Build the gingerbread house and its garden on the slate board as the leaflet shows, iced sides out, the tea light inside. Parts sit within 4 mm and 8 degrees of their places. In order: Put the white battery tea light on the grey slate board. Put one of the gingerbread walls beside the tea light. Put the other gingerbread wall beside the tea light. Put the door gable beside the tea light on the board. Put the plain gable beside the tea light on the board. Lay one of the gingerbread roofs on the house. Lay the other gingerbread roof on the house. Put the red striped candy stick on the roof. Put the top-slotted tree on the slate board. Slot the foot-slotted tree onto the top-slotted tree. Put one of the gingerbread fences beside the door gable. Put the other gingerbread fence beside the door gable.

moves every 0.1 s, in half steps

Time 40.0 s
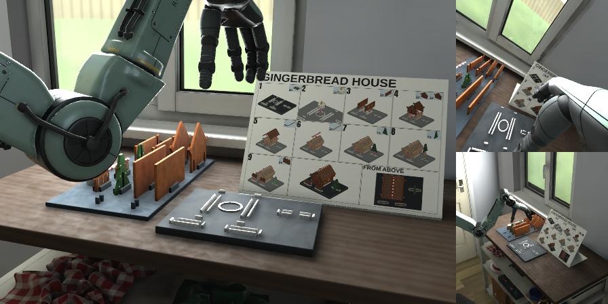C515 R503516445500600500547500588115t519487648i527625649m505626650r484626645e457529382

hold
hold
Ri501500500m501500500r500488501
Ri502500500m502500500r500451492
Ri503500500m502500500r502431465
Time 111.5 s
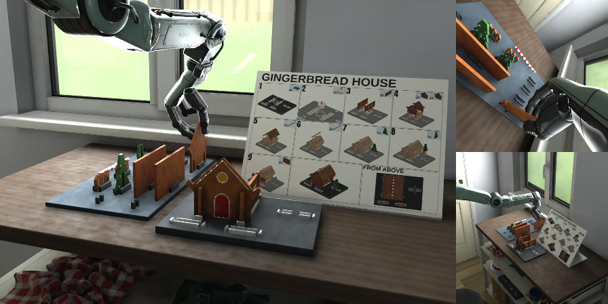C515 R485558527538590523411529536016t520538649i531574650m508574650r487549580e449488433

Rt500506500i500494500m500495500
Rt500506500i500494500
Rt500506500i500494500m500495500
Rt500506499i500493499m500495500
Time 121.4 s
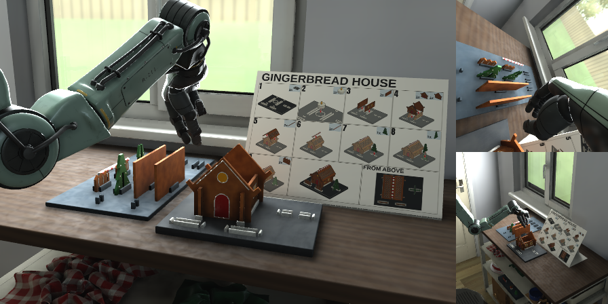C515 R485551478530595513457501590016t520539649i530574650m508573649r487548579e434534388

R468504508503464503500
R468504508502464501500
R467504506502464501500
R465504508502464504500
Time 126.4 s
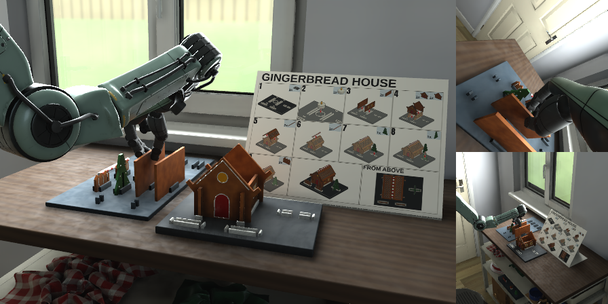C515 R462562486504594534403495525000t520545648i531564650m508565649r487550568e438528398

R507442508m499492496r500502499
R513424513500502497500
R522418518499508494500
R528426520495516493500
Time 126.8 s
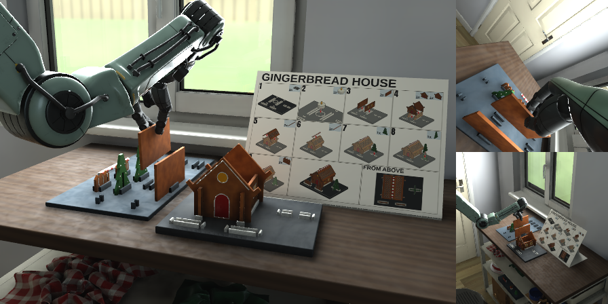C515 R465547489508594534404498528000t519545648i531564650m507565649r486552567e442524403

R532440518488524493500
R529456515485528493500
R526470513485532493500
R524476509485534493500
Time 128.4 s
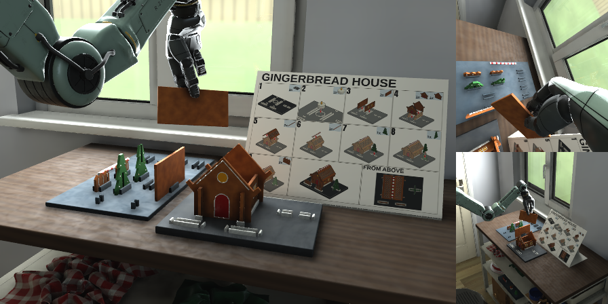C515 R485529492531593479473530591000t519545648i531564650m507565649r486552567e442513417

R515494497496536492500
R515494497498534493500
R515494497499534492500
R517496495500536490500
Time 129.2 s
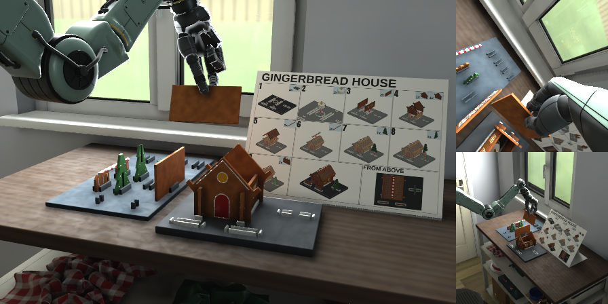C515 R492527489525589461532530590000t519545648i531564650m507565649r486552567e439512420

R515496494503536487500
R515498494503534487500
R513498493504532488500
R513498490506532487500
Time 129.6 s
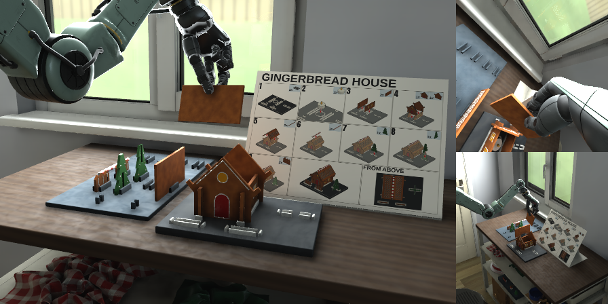C515 R495526487522588458555525580000t519545648i531564650m508566650r486552567e437512421

R513500490507534485500
R515500491507534485500
R513498493505532484500
R512498492505532484500
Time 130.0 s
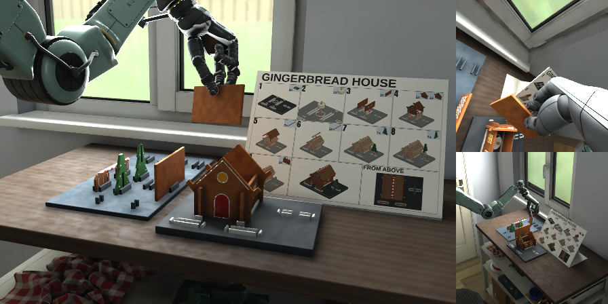C515 R499526485520588457578512561000t519545648i531564650m508566650r486552567e435513421

R512500489508530483500
R512500489509530482500
R513500490508530481500
R513500490508530481500
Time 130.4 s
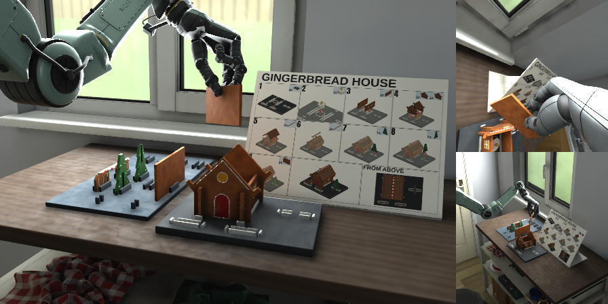C515 R501526483521588458590499543000t519545648i531564650m508566650r486552567e433514421

R510500490509528479500
R510500490509528479500
R512502489509528479500t504521492
R511502486509526476500
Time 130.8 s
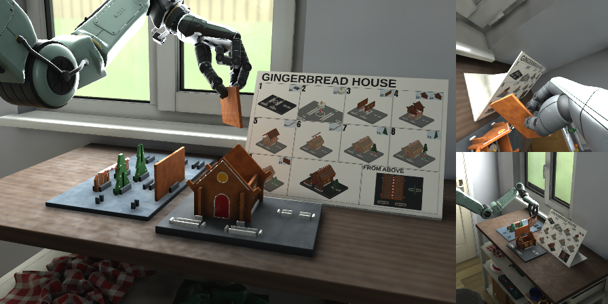C515 R505526480526588460596480518000t520545648i531564650m508566650r486552567e431515421

R510502488510524475500
R510504488510524475500
R510504488510524472500
R510504488510522472500
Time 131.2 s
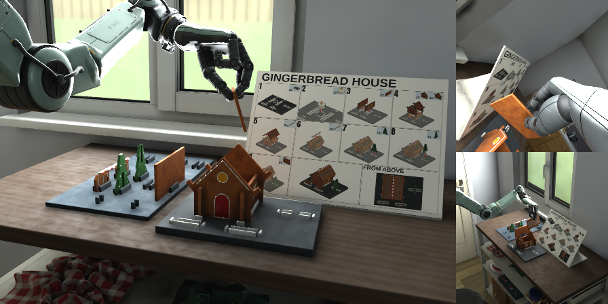C515 R508527478536585461592460498000t520545648i531564650m508566650r486552567e429516420

R508504486510520472500
R508506486511518470500
R507508485510516469500
R507508485508516468500
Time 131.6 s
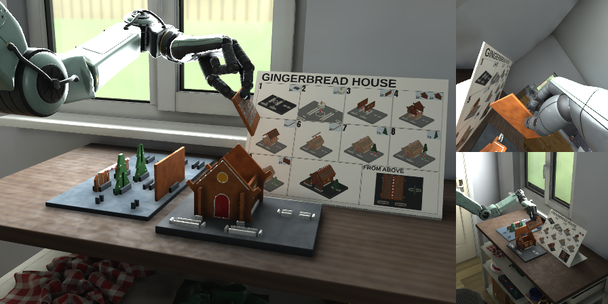C515 R510528474549578462579441481000t520545648i531564650m508566650r486552567e427518419

R509510482508514468500
R511514473504512470500
R513524464498510478500
R512532456489506488500
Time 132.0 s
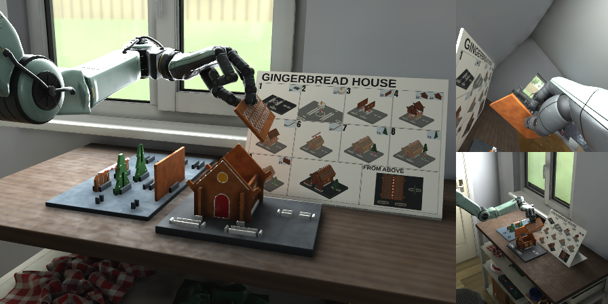C515 R513531469562567459562426472000t520545648i531564650m508566650r486552567e427520416

R506540454484502497500
R500544456482502506500
R495546462485502509500
R491546470488500508500
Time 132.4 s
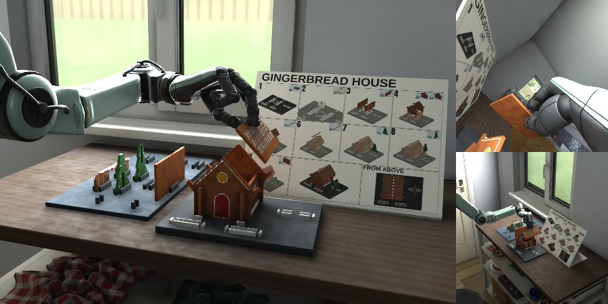C515 R514540459560563450563425481000t520545648i531564650m508566650r487552567e426525410

R490540477
R493528484497500503500
R495516491
R497506497
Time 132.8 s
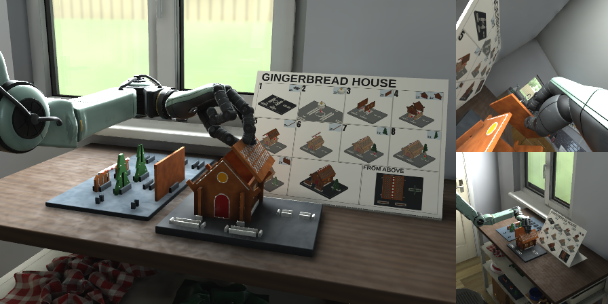C515 R512547454558563448565426483000t520545648i531564650m508566650r486552567e424528406

hold
Rt505521492
hold
hold
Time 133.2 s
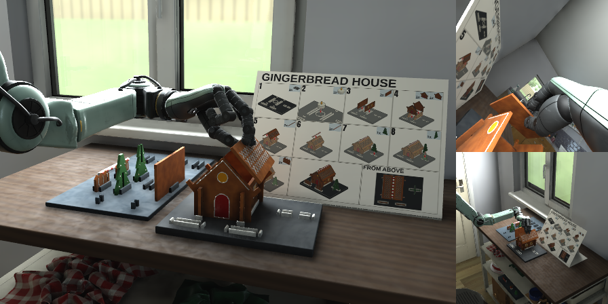C515 R512547455558563448565426483000t520545648i531564650m508566650r486552567e424528406

R502500501500502497500
R499502502502504494500
R495506503502504494500
R492512504503502497500
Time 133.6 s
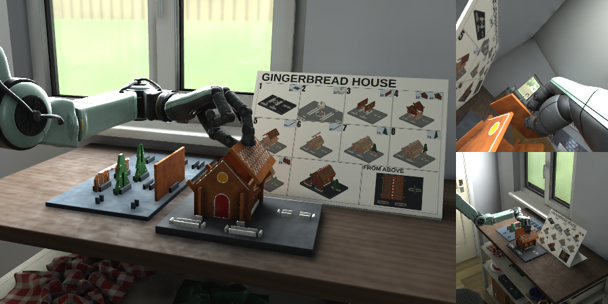C515 R511548455559561448562424481000t520545648i531564650m508566650r486552567e425527408

R489514504503502497500
R489514504
R490514502
R493512502
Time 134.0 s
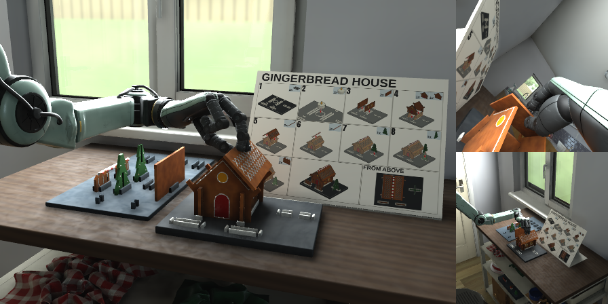C515 R509551456560561448561423480000t520545648i531564650m508566650r486552567e424526409

R494508501
hold
R497500500
hold
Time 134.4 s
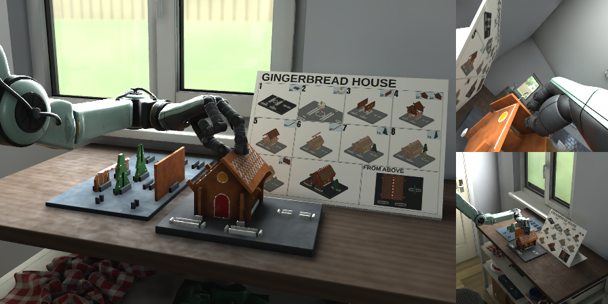C515 R508552456559561448561423480000t520545648i531564650m508566650r486552567e424526409

hold
hold
Rt503511497i498494498m500496499
Rt499500500i500499500m500499500
Rt500499500i500501500m500500499
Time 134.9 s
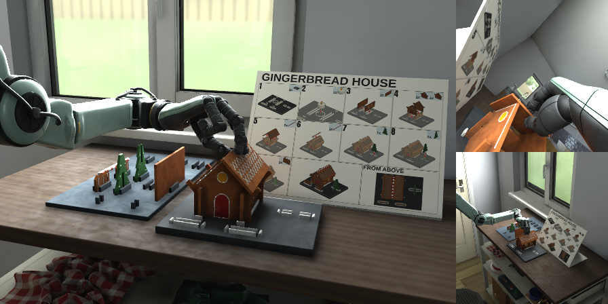C515 R508552456559561448561423480003t520543649i531565651m508566650r486552567e424526409

Rm500501499
Rt500500499i500501499
R500500500i500501500m500501500
Rt500496500i500506500m500505500r500500501
Rt500494500i500508500m500506500r500498505
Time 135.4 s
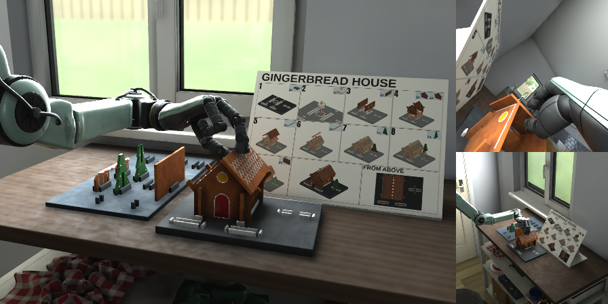C515 R508552456559561448561423480010t519541649i531569650m508570649r487552568e424526409

Rt500495500r500499506
Rt500499500i499503500r500499506
Rt500501500r500499506
Rr500498505
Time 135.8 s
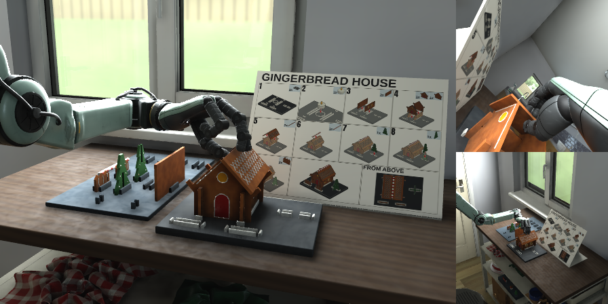C515 R508552456559561448561423480016t519538648i530574650m508573650r487550577e424526409

Rr500498504
Rr500499502
hold
R497498503
R492492507
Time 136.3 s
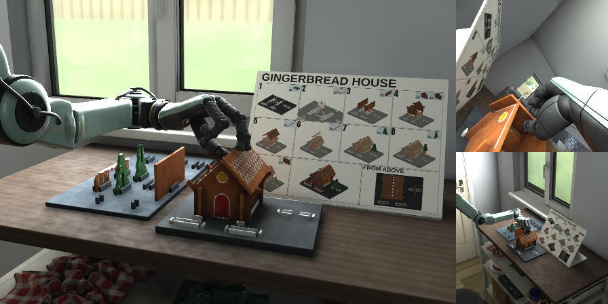C515 R508552456559561448561423480016t519538648i530574650m508573650r487548579e424526409

R486484511
R478474518
R471464523499498502500
R464458525493494502500
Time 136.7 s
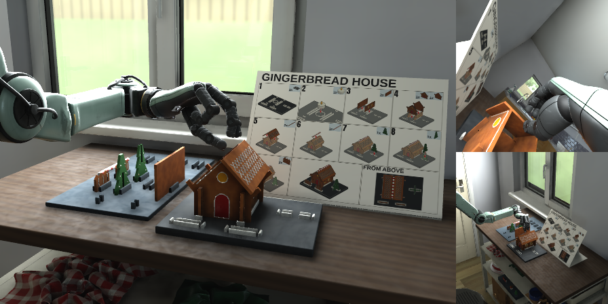C515 R502545461560561448562424481016t519538648i530574650m508573650r487548579e422526411

R464462522488488506500
R469472513482480506500
R473480504479476506500
R478488498478474508500
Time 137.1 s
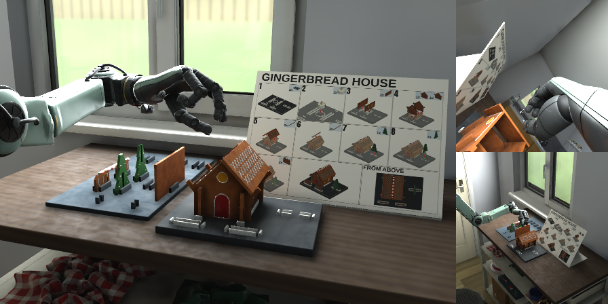C515 R496539464565557450567426502016t519538648i530574650m508573650r487548579e416530406

R484492495478472508500
R485496493477470507500
R484496495478470505500
R482496493479470506500
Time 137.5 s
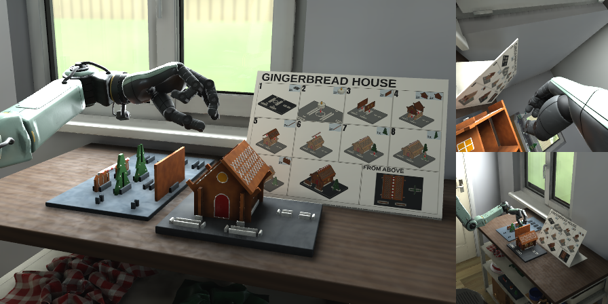C515 R492537463572553456568433530016t519538648i530574650m508573650r487548579e412537394

R485496493481470505500
R485498493481468505500
R485498493481468505500
R485498493482468503500
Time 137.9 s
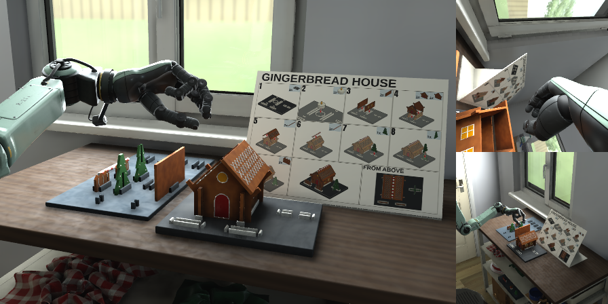C515 R490537462579550465561441553016t519538648i530574650m508573650r487548579e409541380

R485500493485468503500
R485500493485468503500
R487500494483468502500
R488500493484466500500
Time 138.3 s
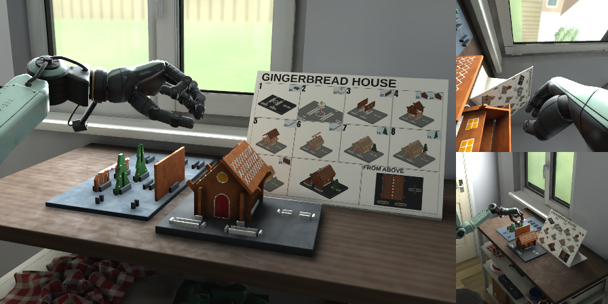C515 R486537461585548481544452576016t519538648i530574650m508573650r487548579e406544368

R486502492486466501500
R485504493486466501500
R487504494486466499500
R488504493486466499500
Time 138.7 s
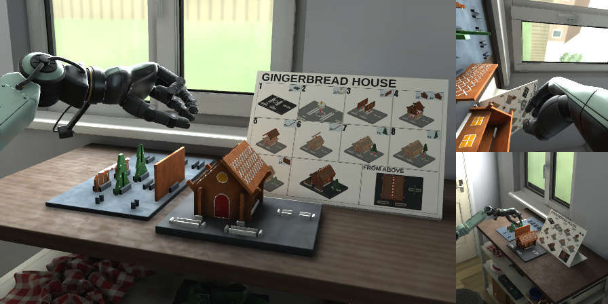C515 R483537460588547498522462590016t519538648i530574650m508573650r487548579e404545356

R486504492486466499500
R486506492488466498500
R488506493490466497500
R489506494490470497500
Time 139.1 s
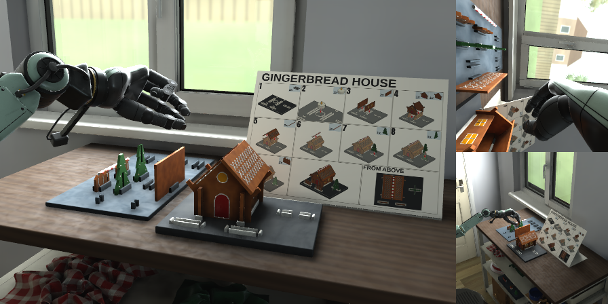C515 R480538459587546517497471596016t519538648i530574650m508573650r487548579e400545347

R491506495490472497500
R490508497491472498500
R491510495493472497500
R489510494491472495500
